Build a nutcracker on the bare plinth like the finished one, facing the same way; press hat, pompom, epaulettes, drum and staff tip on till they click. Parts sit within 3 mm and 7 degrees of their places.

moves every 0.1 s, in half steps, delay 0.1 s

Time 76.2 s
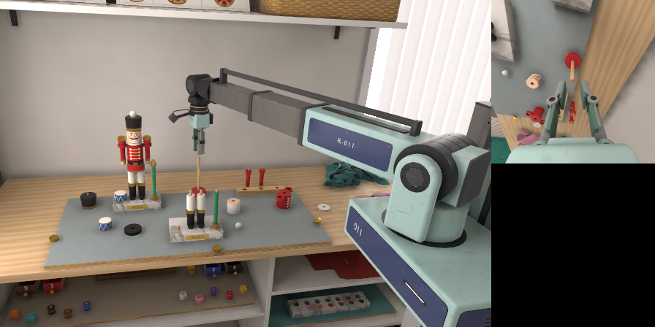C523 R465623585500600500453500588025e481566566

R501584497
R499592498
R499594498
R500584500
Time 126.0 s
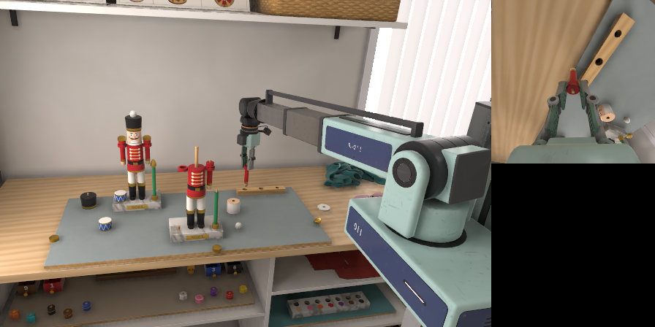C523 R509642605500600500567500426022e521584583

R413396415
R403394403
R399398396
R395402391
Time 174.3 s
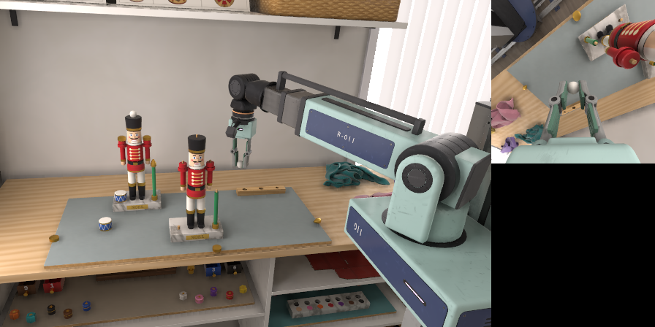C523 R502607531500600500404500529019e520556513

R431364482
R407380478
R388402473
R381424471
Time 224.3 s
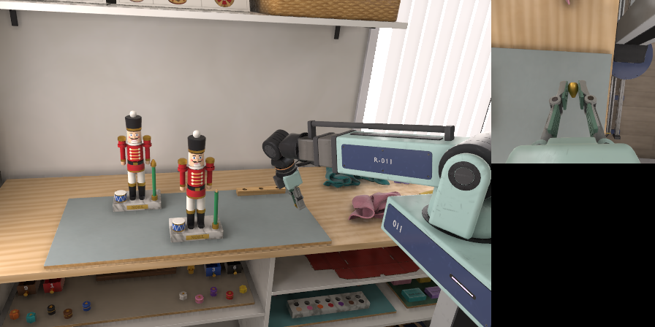C523 R550646538536592512530500405018e546590514

R396454466487532563500
R399454468489534564500
R400454470491534564500
R400454470494534565500
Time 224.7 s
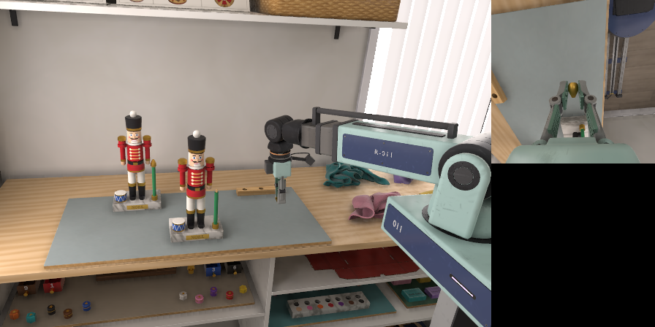C523 R534639533506600501513501401018e547580514

R400454470496532564500
R400452470500532565500
R398450470502532565500
R393448470506532563500
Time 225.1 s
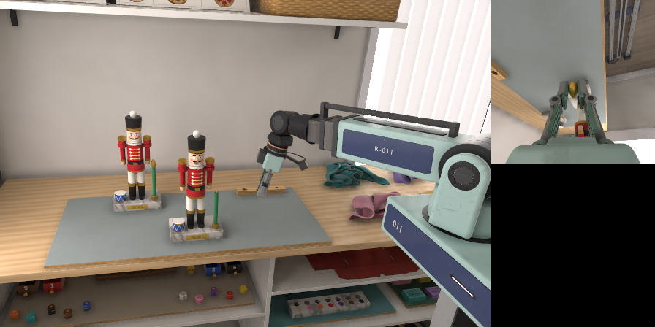C523 R518632528472596501496500400018e551575510

R391446468507532561500
R393448468509528554500
R400454470509524547500
R409466473509520539500
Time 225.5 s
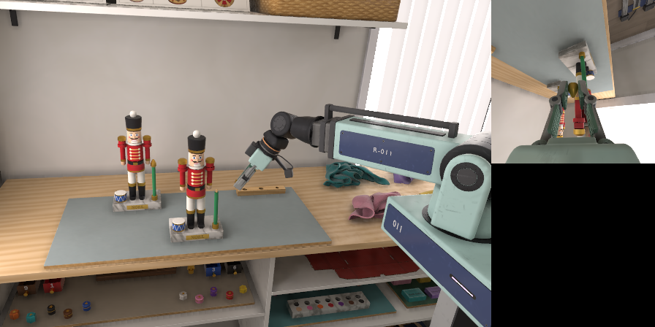C523 R501624523445583511480500402018e551574501

R423482477508516531500
R444498483505510522500
R465510490502506514500
R484510495
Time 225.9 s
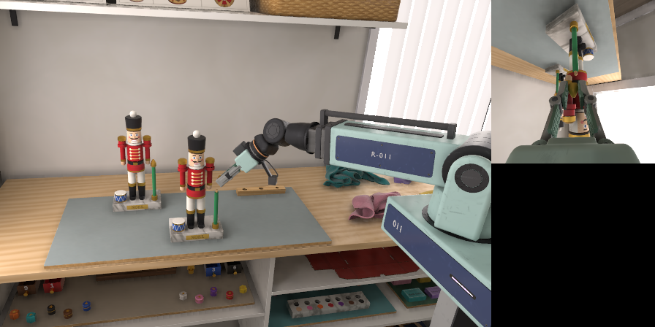C523 R490621520434573519472500404018e547576494

R493508498501502504500
hold
hold
R500500500
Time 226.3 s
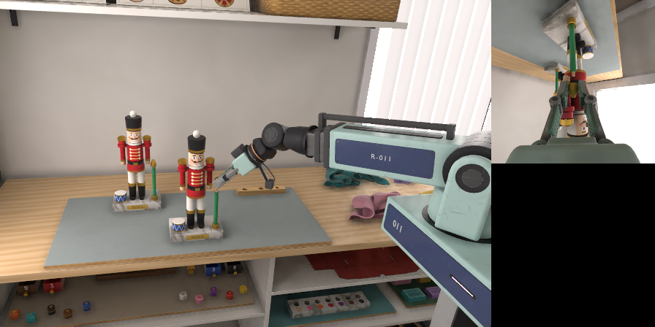C523 R488622519433571520471500404018e547578492

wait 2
R500508500501500502500
R499516498501500504500
R499522498
R499522498
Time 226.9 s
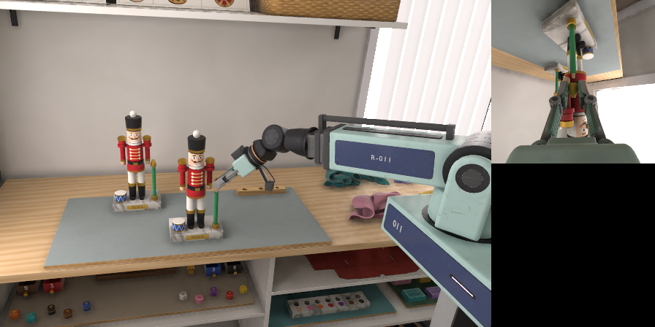C523 R488623519432570521471500404018e547579492

R500522500
R500522500
R500520500
R498522501
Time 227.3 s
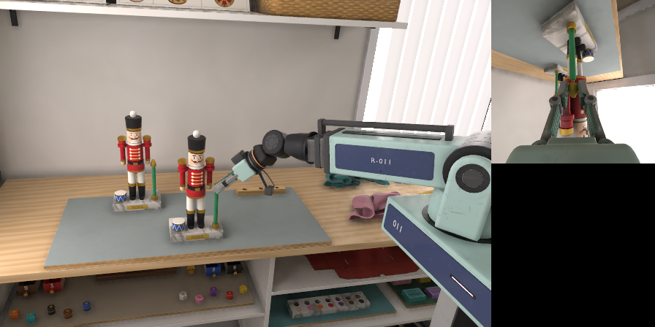C523 R488626519431569521471500404018e547582492

R496524501
R496524501
R496518501
hold
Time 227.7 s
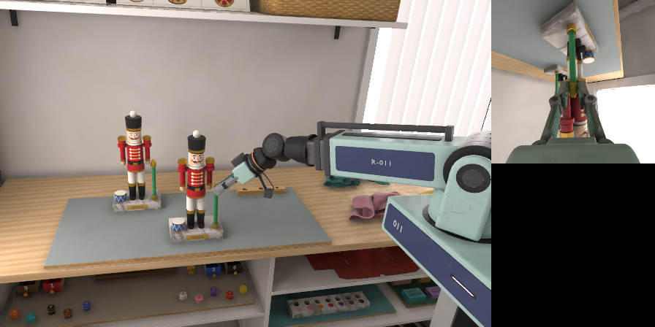C523 R488628519430568521471500404018e547584492

R496518501
hold
hold
hold
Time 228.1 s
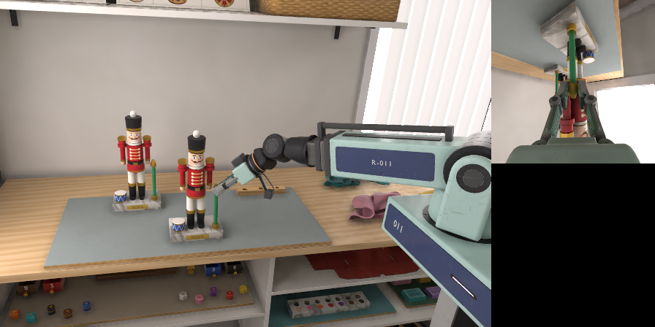C523 R488628519430568522470500404018e547585492

hold
R498508501
R500502500
R500500500
R500500500499500496510
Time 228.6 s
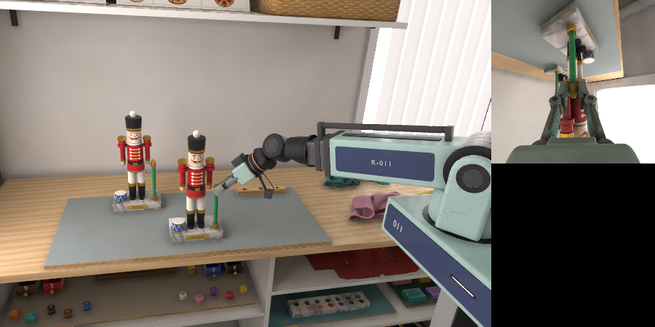C523 R488628519430569521471500404018e547584492

hold
hold
hold
hold
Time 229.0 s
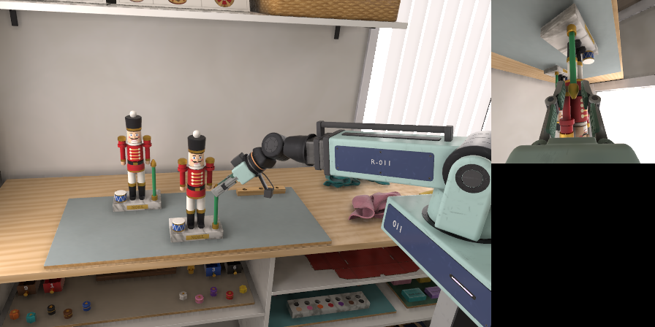C523 R488628519431570521471500404028e547584492

hold
hold
R500490500
R500480500
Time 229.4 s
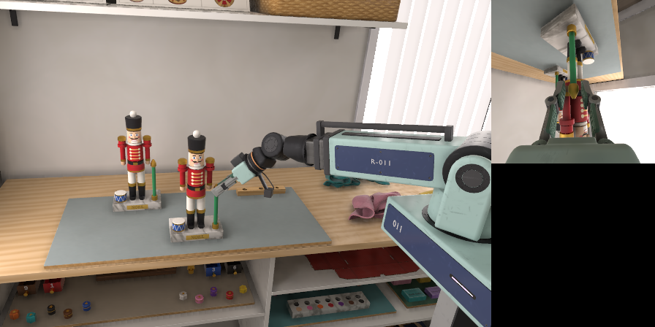C523 R488628519432570521471500404028e547584492

R500460500
R501444502
R506440506
R516444516
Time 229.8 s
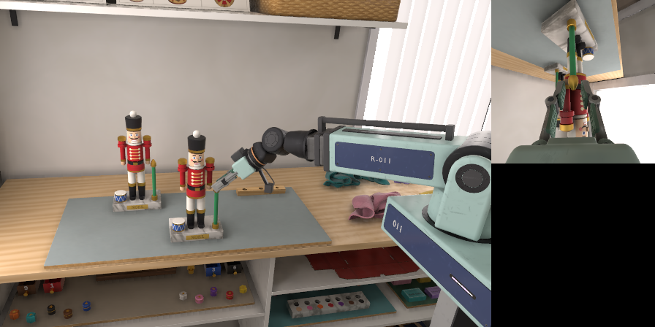C523 R488623519432570521471500404028e547580492

R535456537
R555464558
R574472577
R580478585500500500540
